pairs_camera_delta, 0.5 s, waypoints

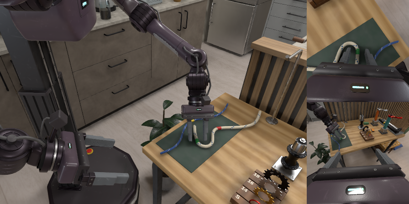R -87 130 520, 84 19 50, 37 46 -80, 110. L 163 131 843, 2 100 10, -100 3 -5, 44. Camera 643, 0 -79 -61

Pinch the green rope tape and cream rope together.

R: position x=-1 y=-1 z=+0 rotation rx=-0.1 ry=+0.0 rz=-0.1 | L: position x=+1 y=+7 z=+2 rotation rx=+0.0 ry=+0.3 rz=-0.1 grip=-43
